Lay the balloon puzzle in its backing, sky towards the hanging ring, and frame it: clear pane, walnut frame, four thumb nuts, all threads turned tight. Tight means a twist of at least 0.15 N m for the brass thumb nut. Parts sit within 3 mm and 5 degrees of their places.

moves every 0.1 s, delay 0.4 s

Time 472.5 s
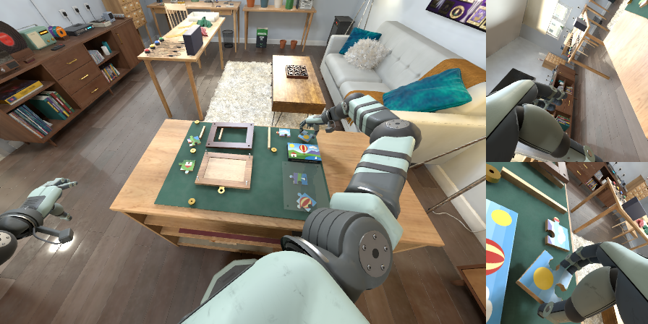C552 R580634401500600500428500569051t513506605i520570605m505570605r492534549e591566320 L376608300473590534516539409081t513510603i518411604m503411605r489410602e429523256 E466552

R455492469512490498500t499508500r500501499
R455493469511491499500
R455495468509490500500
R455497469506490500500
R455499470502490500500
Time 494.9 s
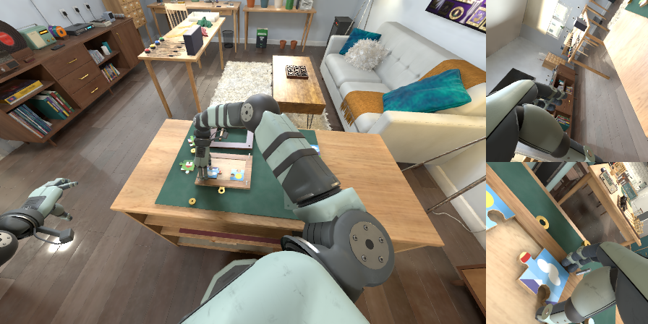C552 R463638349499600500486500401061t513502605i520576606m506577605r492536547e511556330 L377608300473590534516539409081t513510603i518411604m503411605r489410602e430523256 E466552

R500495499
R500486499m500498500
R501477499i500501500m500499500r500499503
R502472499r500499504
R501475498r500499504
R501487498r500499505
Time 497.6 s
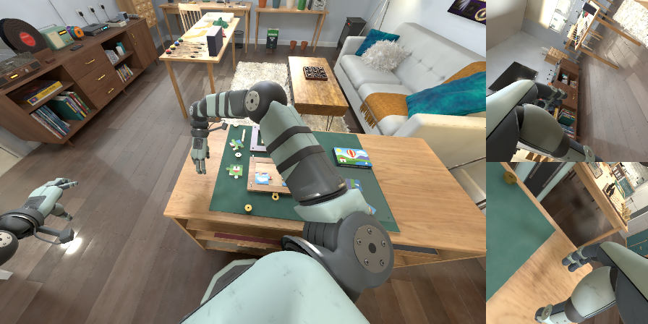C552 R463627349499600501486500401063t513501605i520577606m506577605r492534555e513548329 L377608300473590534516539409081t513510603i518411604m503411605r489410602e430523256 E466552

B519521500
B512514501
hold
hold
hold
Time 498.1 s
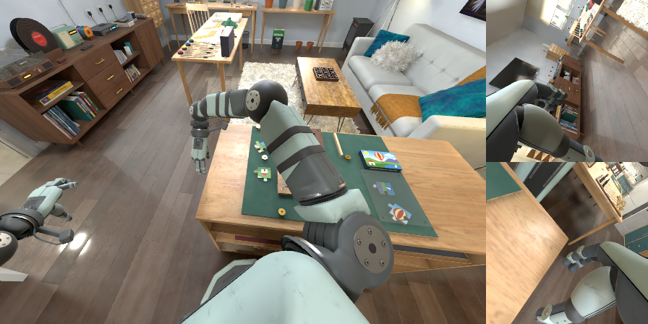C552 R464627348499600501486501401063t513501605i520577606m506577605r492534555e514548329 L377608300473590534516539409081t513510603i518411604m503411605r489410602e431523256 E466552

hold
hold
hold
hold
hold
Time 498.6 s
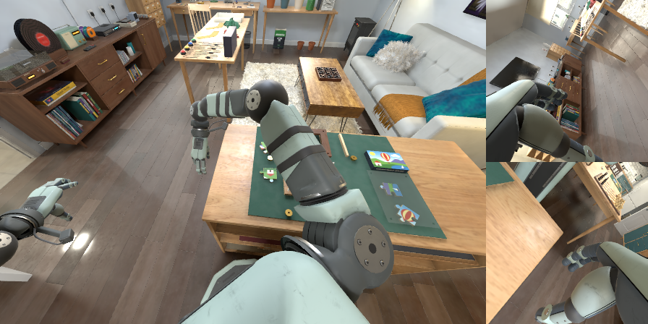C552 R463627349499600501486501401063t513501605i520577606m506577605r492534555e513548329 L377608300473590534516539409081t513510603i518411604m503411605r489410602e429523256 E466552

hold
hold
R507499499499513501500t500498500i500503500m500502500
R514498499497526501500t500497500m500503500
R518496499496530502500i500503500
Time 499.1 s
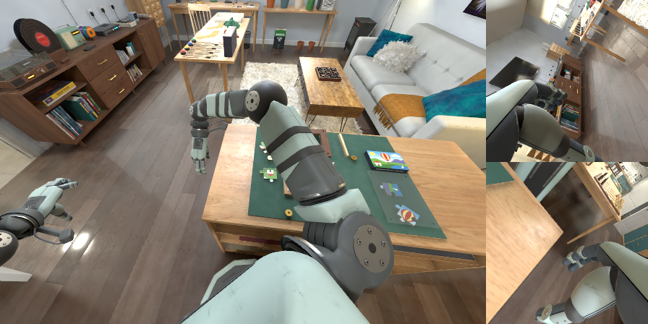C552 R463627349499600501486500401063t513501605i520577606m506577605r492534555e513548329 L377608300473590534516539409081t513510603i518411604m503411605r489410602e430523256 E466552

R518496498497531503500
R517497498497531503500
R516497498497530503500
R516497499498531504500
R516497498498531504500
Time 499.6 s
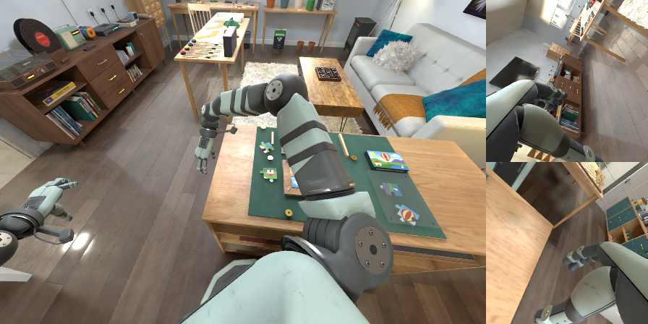C552 R468626348497600497457496410068t513499605i520579606m506580605r492534555e527545333 L377608300473590534516539409081t513510603i518411604m503411605r489410602e430523256 E466552

R517497498498530504500e549509494
R516497498499530504500e546511491
R516498498500531504500e542511489
R516498498500531503500e539510487
R515497498501530503500e533512487
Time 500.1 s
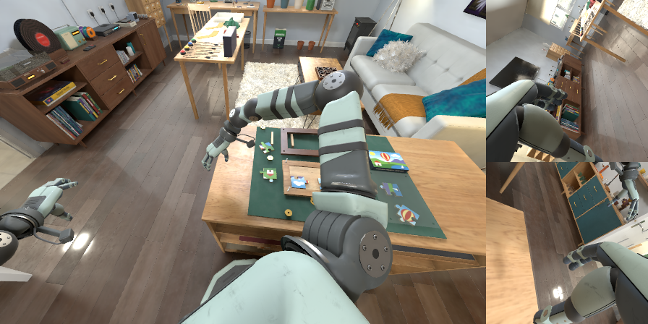C552 R476625348489599496415488449069t513498605i520580606m506580605r492534555e555545333 L377608300473590534516539409081t513510603i518411604m503411605r489410602e429523256 E466552

R515498497501530502500
R516498497501531502500
R515498498501531502500
R515499498502531501500
R515499498502531500500
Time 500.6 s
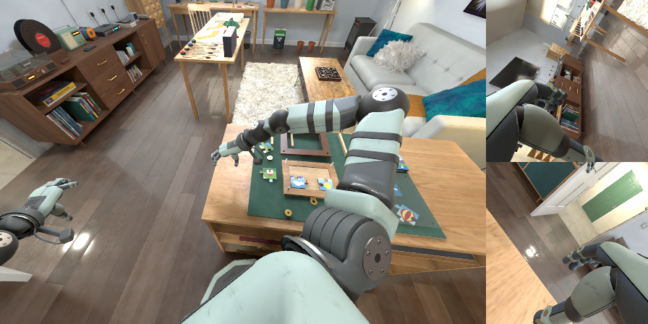C552 R484624347482598504402481503069t513498605i520580606m506580605r492534555e578552327 L376608300473590534516539409081t513510603i518411604m503411605r489410602e429524256 E466552

R515499497501531500500
R514499497500530500500
R512500498500527500500
R511499499500525500500
R511500499500524500500e427464505
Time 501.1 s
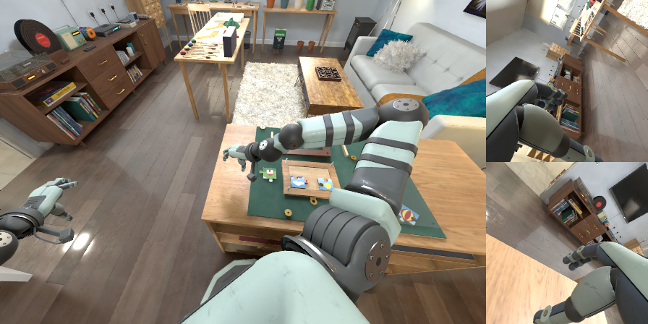C552 R493624347485598516420478557069t513498605i520580606m506580605r492534555e584553323 L376608300473590534516539409081t513510603i518411604m503411605r489410602e429524257 E466552

R511500499499525500500e433488508
R511500498499526500500e444508512
R513500498499529500500e442500502
R515500498499531500500e440482485
R515500498498532501500e448476475
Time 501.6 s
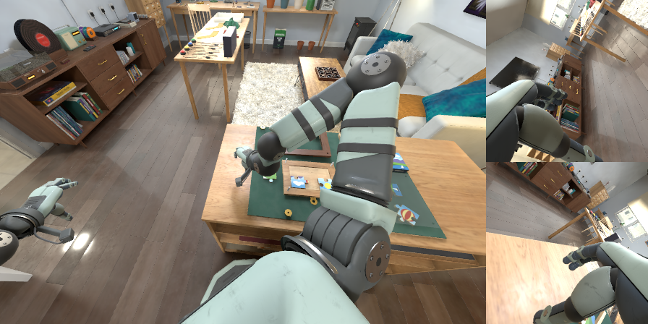C552 R500624347494598521457478588069t513498605i520580606m506580605r492534555e557533327 L376608300473590534516539409081t513510603i518411604m503411605r489410602e429524257 E466552

R515500498498532501500e460479474
R516501499497532501500e469483476
R516501499497532502500e479488481
R515501499497531502500e492496493
R516502499497530503500e502502503
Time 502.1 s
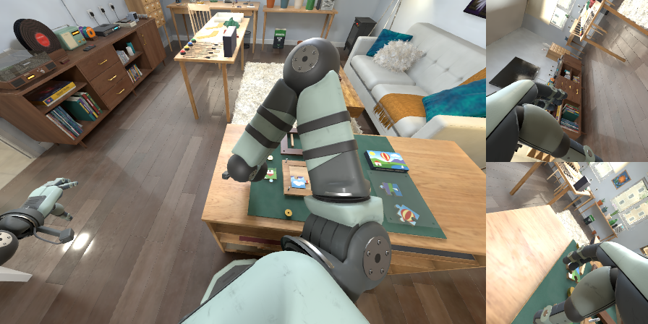C552 R508624346504598519507481598069t513498605i520580606m506580605r492534555e528528323 L377608300473590534516539409081t513510603i518411604m503411605r489410602e429523256 E466552

R517502499497530503500e503502504
R517502499498531503500e501500501
R516501499498531504500e504502503
R516501499499530504500e511504508
R517501499499530504500
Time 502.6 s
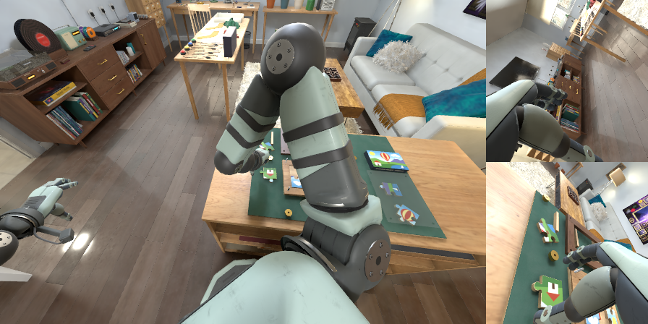C552 R516625346509599509561487578069t513498605i520580606m506580605r492534555e519523317 L377608300473590534516539409081t513510603i518411604m503411605r489410602e430523257 E466552

R517502499499530504500
R515507499500529504500
R513514498500526503500
R509520498500516502500
R504522499500506501500
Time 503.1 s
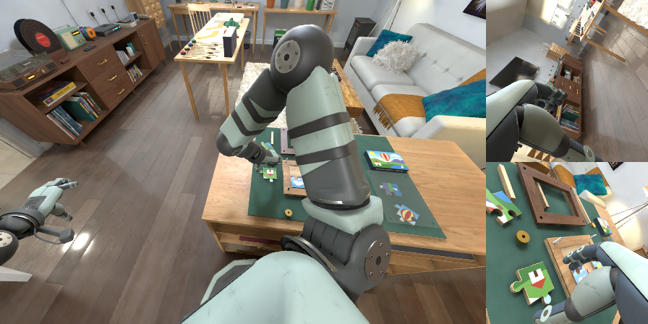C552 R525626345505600501595495531069t513498605i520580606m506580605r492534555e524524319 L377608300473590534516539409081t513510603i518411604m503411605r489410602e429524257 E466552

R501515499
R500506499
hold
hold
R500504499
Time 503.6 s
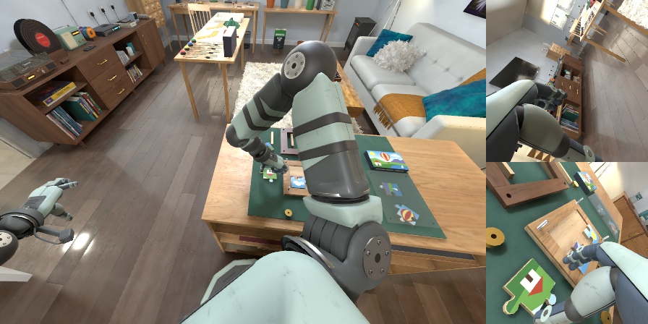C552 R530634345500600500600500494069t513498605i520580606m506580605r492534555e529531326 L376608300473590534516539409081t513510603i518411604m503411605r489410602e429523256 E466552

R499509499
R499510499
R500509499
R500509499
R501509499
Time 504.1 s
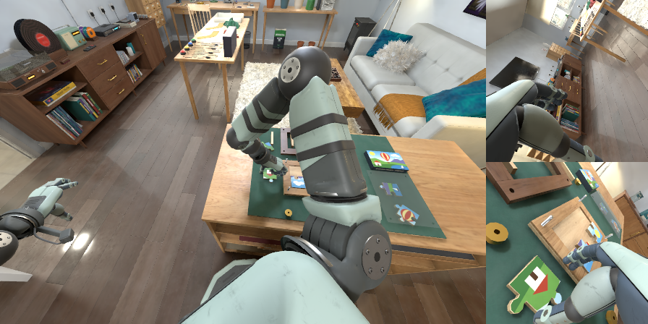C552 R530637345500600500600500495069t513498605i520580606m506580605r492534555e528533327 L377608300473590534516539409081t513510603i518411604m503411605r489410602e429523257 E466552

hold
hold
R501501499
Rt500501500m499498501
Rt500504500i500496500m499495500
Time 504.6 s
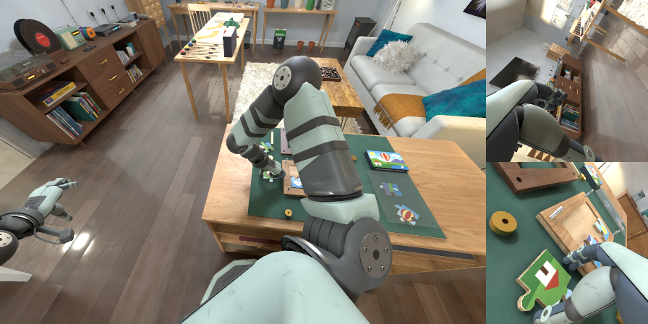C552 R530642345500600500600500495069t513498605i520580606m506580605r492534555e526537329 L377608300473590534516539409081t513510603i518411604m503411605r489410602e429523256 E466552

Rt500508500i500493500m500491500
Rt500510500i500490500m500488500
Rt500510500i500491500m500495500
Rt500503500i500497500m500495500
Rt499500500i500501500m500499500
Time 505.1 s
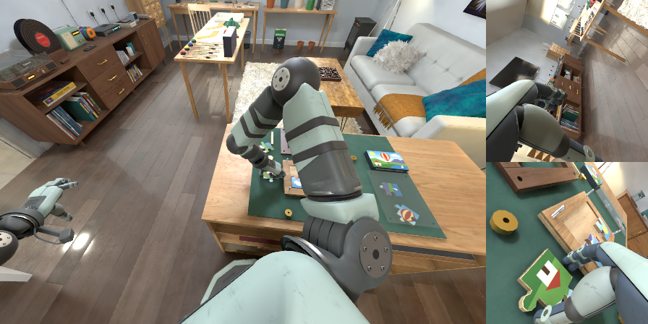C552 R530643345500600500600500495067t513499605i520579606m505579605r492534555e526537329 L377608300473590534516539409081t513510603i518411604m503411605r489410602e429523256 E466552

Rt500504500i500499500m500496500r500500499
Rt500508500i500497500m500495500r500500497
Rt501508500
Ri500496499m500494499
Rt501507500r500500498
Rr500500498
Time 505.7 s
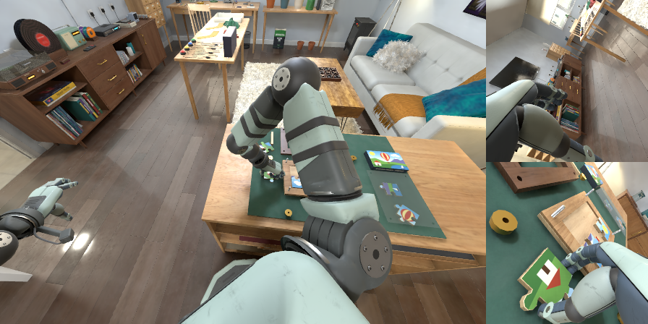C552 R530643345500600500600500495053t513506605i520572606m505572605r492534555e526537329 L376608300473590534516539409081t513510603i518411604m503411605r489410602e429523256 E466552

R500499499t500508499r500500498
R500494499r500500498
R502486499
R504477499r500500498
R508470499501501500500
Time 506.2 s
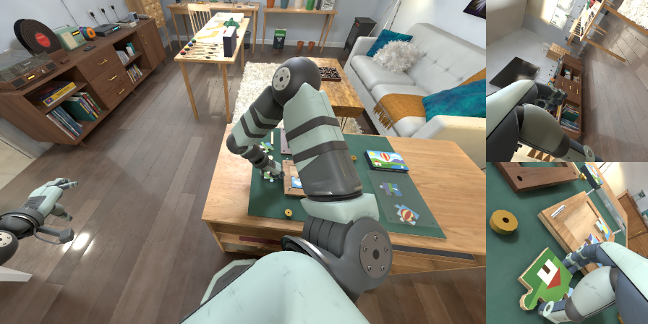C552 R530643345500600500600500495051t513507605i520571605m506571605r492534551e526537329 L376608300473590534516539409081t513510603i518411604m503411605r489410602e429523257 E466552

R517468498502501499500
R526471498504501499500t501508500r500501499
R537479498507501499500e532485491
R546487498509501498500e536490493
R551493498508501498500e537495494
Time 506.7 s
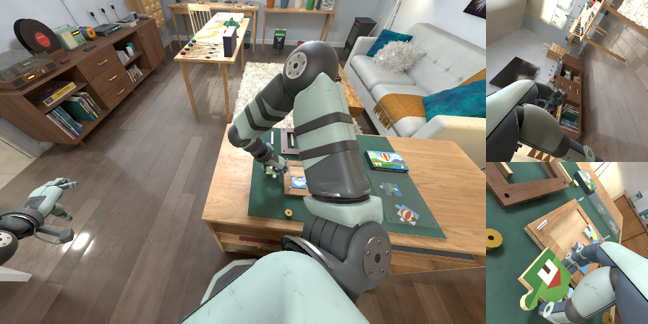C552 R532632345500600501600500494051t513507604i520571605m506571605r492534549e530530326 L377608300473590534516539409081t513510603i518411604m503411605r489410602e429523256 E466552

R552496498505501499500r500501499e537496493
R551499498500501500500e529495490
R551501499497501500500e528497490
R549503499494501501500
R545506499492501501500
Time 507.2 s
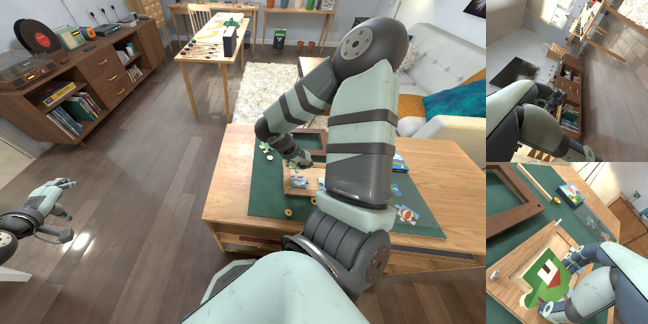C552 R555624345502599513600499492051t513507604i520571605m506571605r492535548e548522321 L376608300473590534516539409081t513510603i518411604m503411605r489410602e429523256 E466552

R535512500493501501500
R524517500495501501500
R512520499
R503520499
R499512498
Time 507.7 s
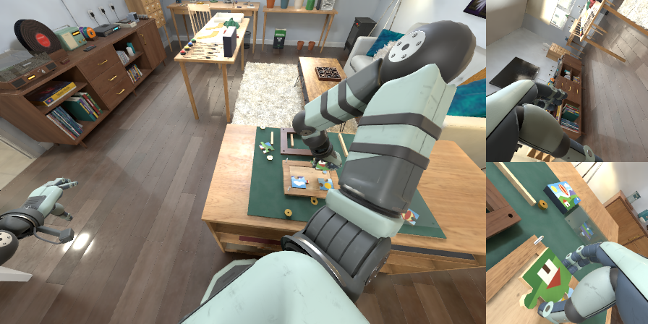C552 R580627344500600503600500491051t513507604i520571605m506571605r492536547e565522316 L376608300473590534516539409081t513510603i518411604m503411605r489410602e429524257 E466552

R499503499500500500500
hold
hold
hold
hold
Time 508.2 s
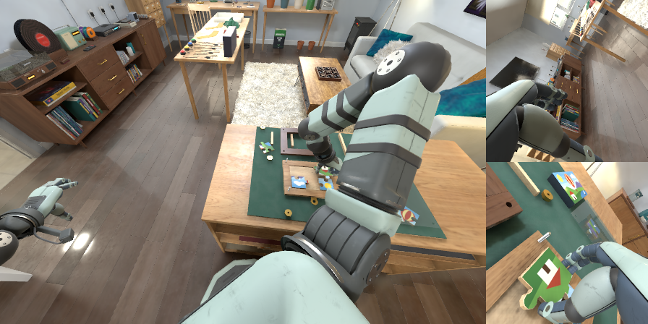C552 R585636344500600500600500490051t513507604i520571605m506571605r492536547e569529320 L376608300473590534516539409081t513510603i518411604m503411605r489410602e429524256 E466552

R499499499
hold
R499499498
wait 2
Rt499508500r500501500
R500500499
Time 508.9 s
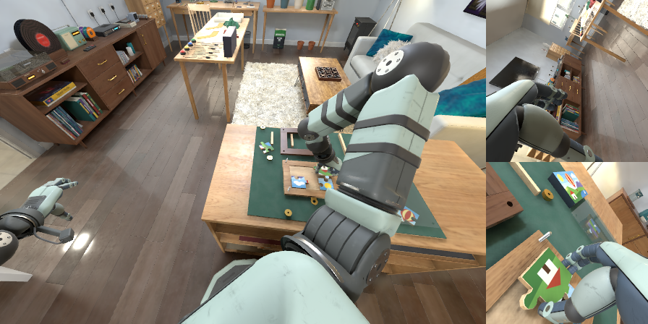C552 R584636344499600500600501490051t513507604i520571605m506571605r492536547e568529320 L376608300473590534516539409081t513510603i518411604m503411605r489410602e429524256 E466552

R501502498499500500500
R501503498
R501503497499499500500
R501502498
hold
hold
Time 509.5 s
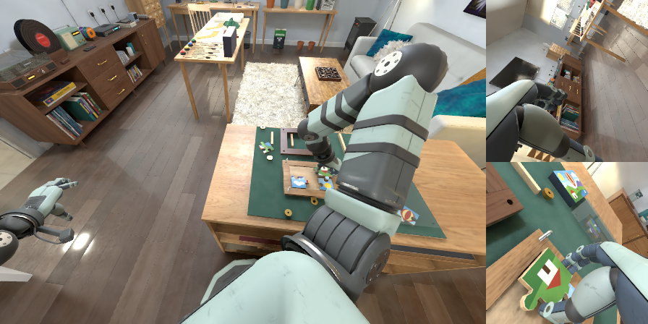C552 R585637344499600499600500490051t513507605i520571605m506571605r492536547e568530321 L376608300473590534516539409081t513510603i518411604m503411605r489410602e429524256 E466552

R500499498
hold
R500499498500501500500
R500499498500502501500
R500500499500502501500
R500499499
Rt501508500i499497501
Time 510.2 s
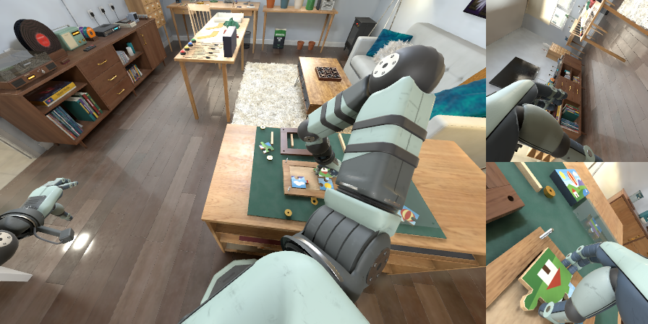C552 R585638343499600498600500491051t513507605i520571605m506571605r492536547e568531321 L376608300473590534516539409081t513510603i518411604m503411605r489410602e429524256 E466552

hold
hold
R500502499
R500504499
R500503499
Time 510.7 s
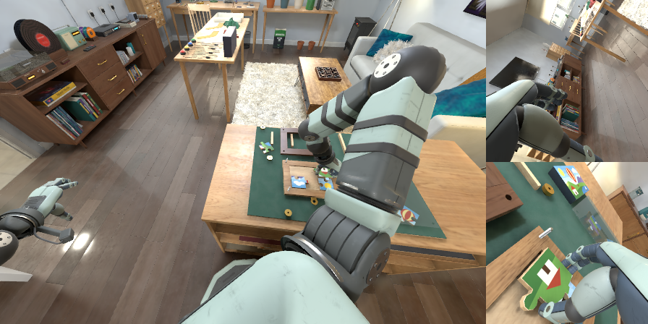C552 R585638343498600498599501489051t513507605i520571605m506571605r492536547e569531321 L376608300473590534516539409081t513510603i518411604m503411605r489410602e429524256 E466552

hold
hold
Rt500506500m500496500
Rt500502500i500499500m500499500
Rt500499500i500501500m500501500
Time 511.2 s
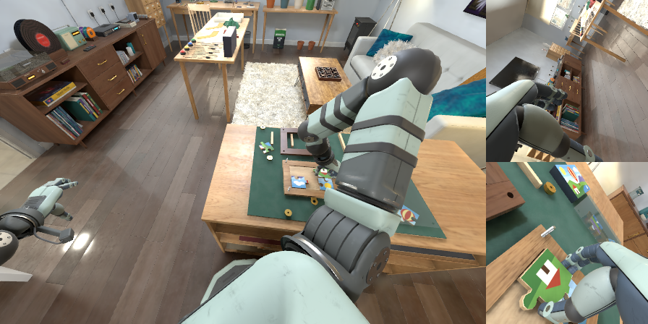C552 R585639343499600498599501489051t513507605i519571606m506571605r492536547e569532322 L376608300473590534516539409081t513510603i518411604m503411605r489410602e429524256 E466552

hold
Rt500499500i500502500m500501500
Rt500499500m500501500
Rt500497500i500504500m500503500
Rt500497500i500505500m500504500
Rt500497500i500505500m500503500
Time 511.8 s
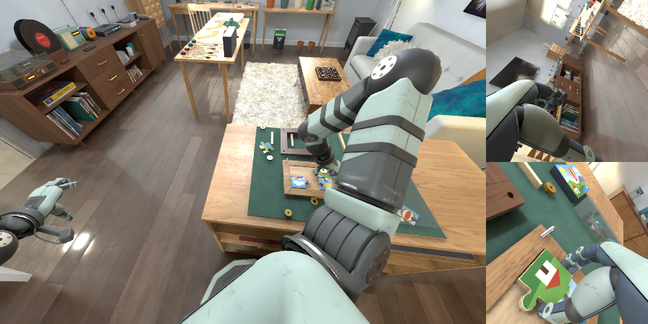C552 R585639343499600498599501489054t513505605i519572606m506572605r492536547e569532322 L376608300473590534516539409081t513510603i518411604m503411605r489410602e429524256 E466552

Ri500502500m500503500r500499501
Rr500499504
Rr500499504
Rr500499505
Rr500499504
Rr500499504
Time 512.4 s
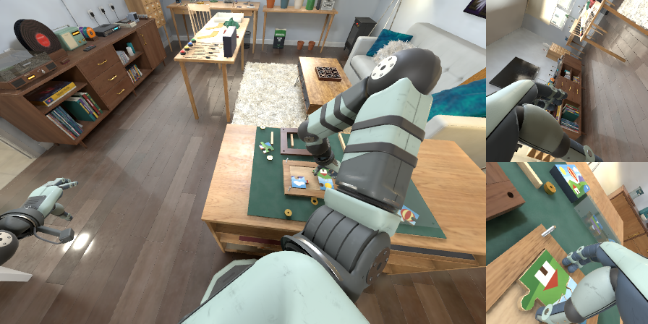C552 R585639343499600498599501489062t513502605i519577606m506576605r492536547e569532322 L376608300473590534516539409081t513510603i518411604m503411605r489410602e429524256 E466552

R499497499
R500488499
R499478499t500498500i500503499m500503500
R493472503501500499500t500497500
R485472508502498499500
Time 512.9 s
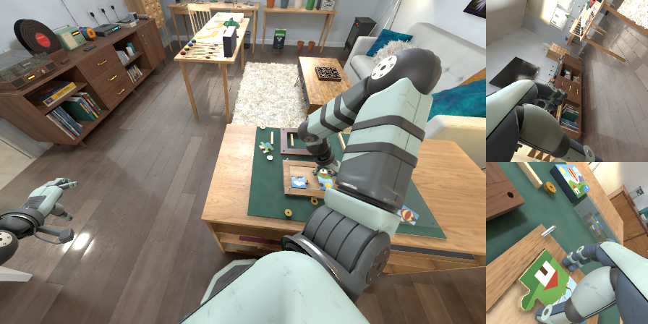C552 R585639343499600498599501489063t513501605i519577606m506577605r492534554e569532322 L376608300473590534516539409081t513510603i518411604m503411605r489410602e429524256 E466552

R473479517507494497500e481490500
R463487524511490495500
R458492527513487495500
R456494528513486497500
R457496528509486499500
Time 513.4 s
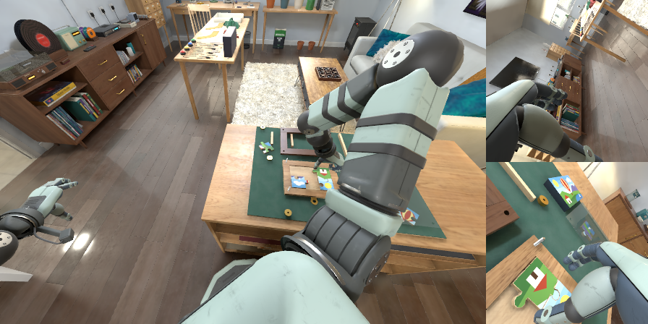C552 R582628346499600499599501490068t513499605i520580605m506580605r492534555e566524317 L376608300473590534516539409081t513510603i518411604m503411605r489410602e429524257 E466552

R458498529504487500500
R457501530498487500500
R457503531493486500500
R458505532490486500500
R461507530488487500500
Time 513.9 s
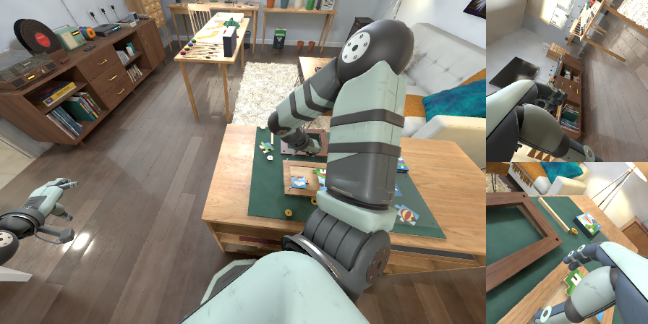C552 R560624361504598521599494512069t513498605i520580605m506580605r492534555e549523321 L376608300473590534516539409081t513510603i518411604m503411605r489410602e429524257 E466552

R468512524489490500500
R477517516492493500500
R487521508496495500500
R496521502
R501512499
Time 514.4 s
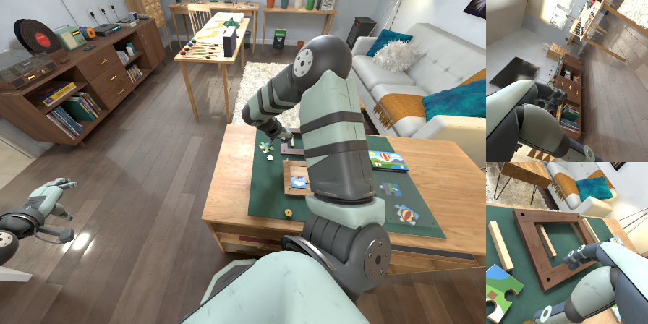C552 R538626378500600508593497537069t513498605i520580605m506580605r492534555e532529325 L376608300473590534516539409081t513510603i518411604m503411605r489410602e429524256 E466552

hold
R501499499
R500499499
R500500499
R501505498500501500500
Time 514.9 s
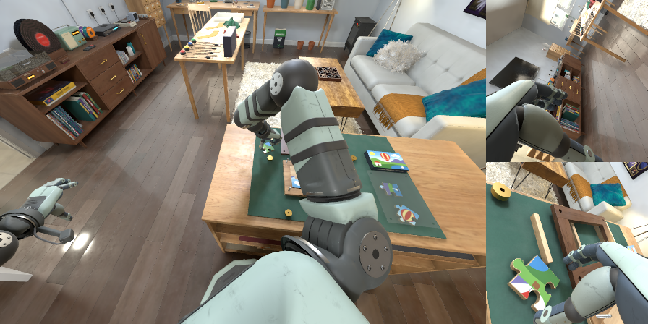C552 R531636383500600500590500544069t513498605i520580605m506580605r492534555e526538329 L377608300473590534516539409081t513510603i518411604m503411605r489410602e429523256 E466552

R502509498
R502511499500501500500
R502510499
R501509499
R500509498
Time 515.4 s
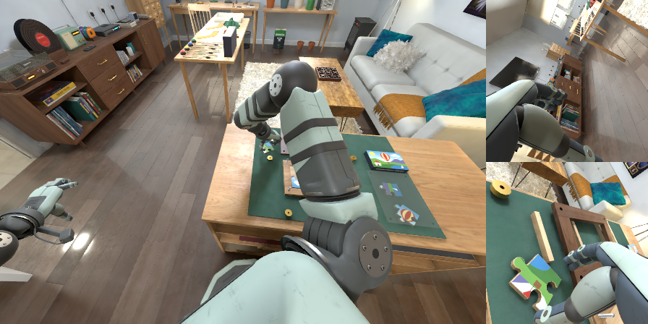C552 R531638383500600500590500543069t513498605i520580605m506580605r492534555e525539330 L377608300473590534516539409081t513510603i518411604m503411605r489410602e429523256 E466552

hold
R500501499
Rt500502500i500497500m500498500
Rt500505500i500493500m500494500
Rt500508500i500490500m500491500
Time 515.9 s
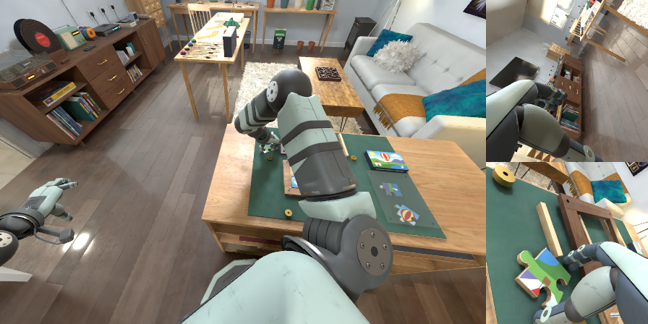C552 R532643382500600500591500542069t513498605i520580605m506580605r492534555e525543331 L377608300473590534516539409081t513510603i518411604m503411605r489410602e429523256 E466552

Rt500510500i500493500m500488500
Rt500505500i500494500m500495500
Rt500505500i500496500m500495500
Rt500502500i500498500m500499500
Rt500507500i500497500m500497500r500500499
Rt500509500i500496500m500496500r500500497
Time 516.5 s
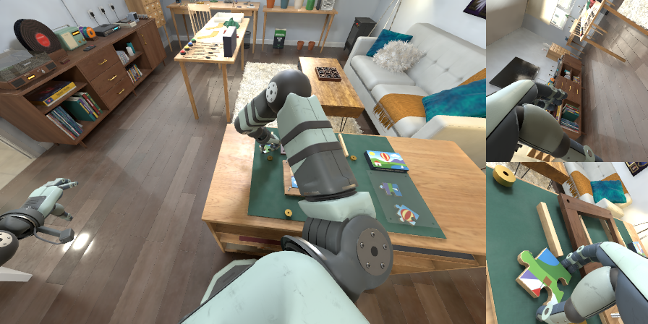C552 R532643383500600500591500542055t513504605i519571605m506573605r492534555e524544332 L377608300473590534516539409081t513510603i518411604m503411605r489410602e429524256 E466552

hold
Rt500509500i500495500m500495500
Rr500500498
Rt501509500r500500498
R500499499
R500494498i499495500r500500498
R501486498
R504475497
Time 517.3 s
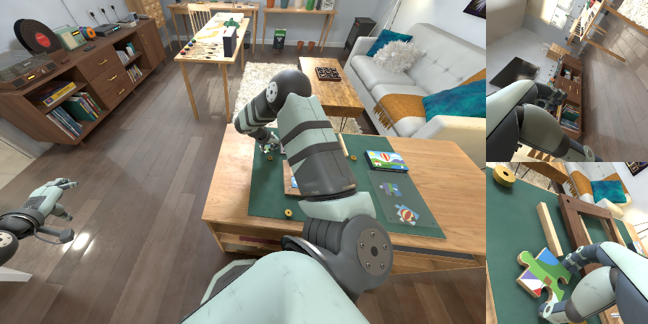C552 R532643383500600500591500542051t513506605i520570605m506571605r492534551e524543332 L377608300473590534516539409081t513510603i518411604m503411605r489410602e429524256 E466552

R507468494501499500500r500501498
R514467488502495499500
R522470482504489497500
R532479475507482496500e534471483
R538488469509476496500r500501499e542475483
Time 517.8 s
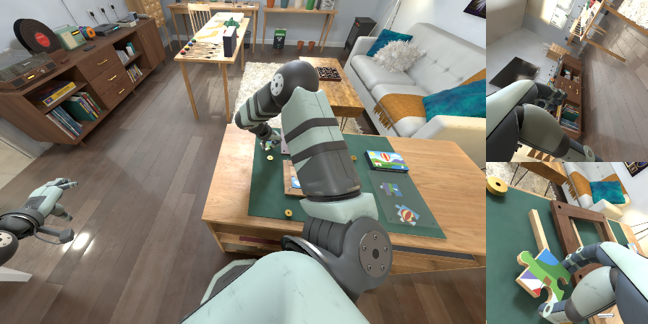C552 R533636382500600500590500543051t513506605i520570605m506570605r492534549e526539330 L377608300473590534516539409081t513510603i518411604m503411605r489410602e429523256 E466552

R541493466508473497500e550480482
R540496466505473498500e561487478
R533499472501478499500e562494476
R525501479498483500500e550496475
R521502482497485500500e535493473
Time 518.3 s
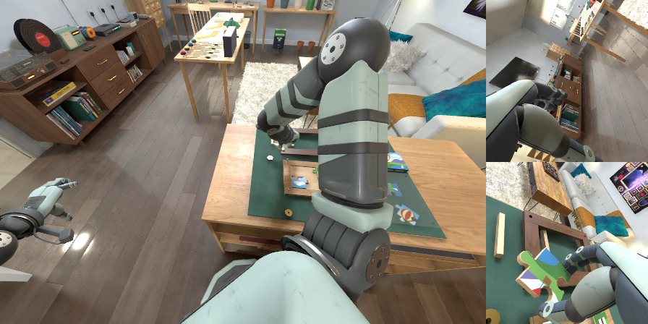C552 R548624370504599512573489568051t513506605i519570605m506570605r492536547e542523321 L377608300473590534516539409081t513510603i518411604m503411605r489410602e429524256 E466552

R521502482496485500500e510486476
R524503481494484499500e493483481
R526503480493482498500e493489488
R524507481494483498500e500499497
R519513485495486499500e504507509
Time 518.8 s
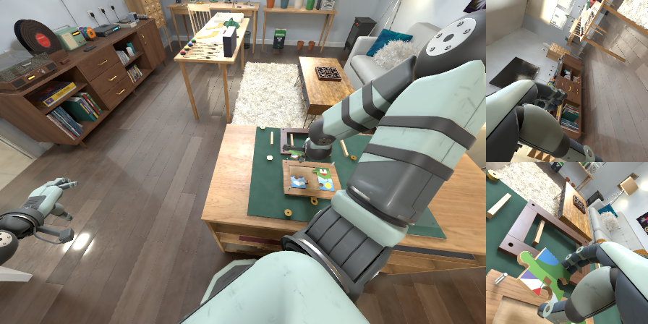C552 R562625357498599512543490590051t513506605i519570605m506570605r492536547e570517308 L376608300473590534516539409081t513510603i518411604m503411605r489410602e429523257 E466552

R513520489496490499500e503515519
R506523495e501519525
R501518498500499500500e500517521
R500508499e499509511
hold
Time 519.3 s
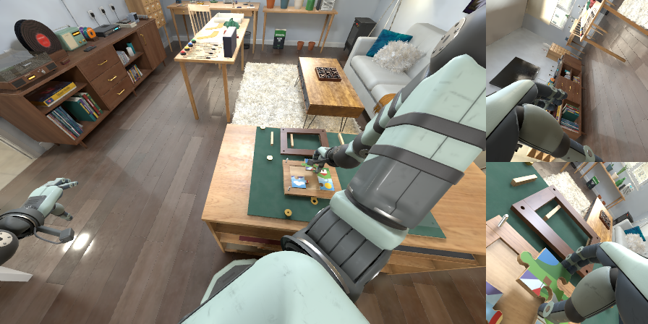C552 R575630349500600501516499599051t513506605i519570605m506570605r492536547e570514304 L376608301473590534516539409081t513510603i518411604m503411605r489410602e429524257 E466552

hold
hold
R498502500
R497504502501499501500e497505507
hold
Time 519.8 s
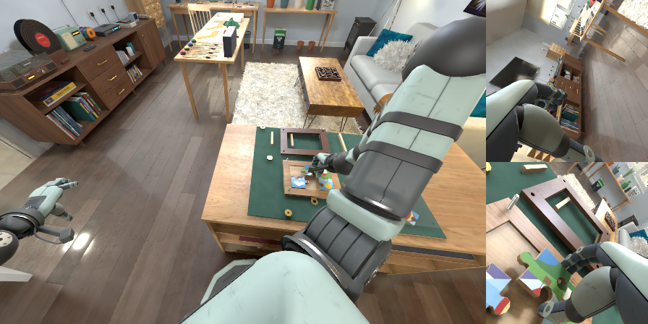C552 R576637348500600500514500599051t513506605i519570605m506570605r492536547e570520311 L376608300473590534516539409081t513510603i518411604m503411605r489410602e429524257 E466552

hold
hold
hold
hold
hold
